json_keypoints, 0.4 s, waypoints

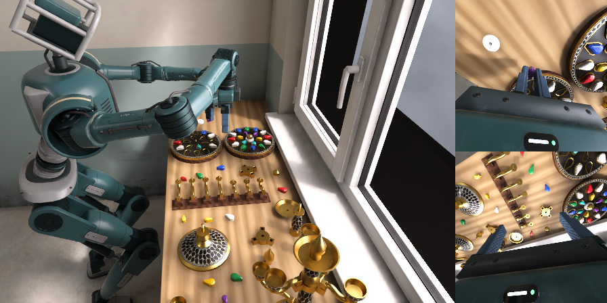R 498 -194 963, -1 0 -100, 39 92 0, 110. L 559 176 768, 1 0 -100, 37 -93 1, 14. Base. Camera 158 -1090 1505, 30 76 -57, 93 -36 0
{"right": {"points": [498.4, -194.1, 1083.0, 472.7, -254.4, 963.3, 522.8, -134.4, 962.7]}, "left": {"points": [557.2, 176.7, 888.4, 564.9, 160.6, 768.5, 552.5, 192.3, 768.3]}, "base": [0.0, 0.0, 0.000]}

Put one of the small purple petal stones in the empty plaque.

{"left": {"points": [512.3, 109.9, 881.7, 520.0, 97.7, 761.8, 505.8, 121.6, 761.7]}}
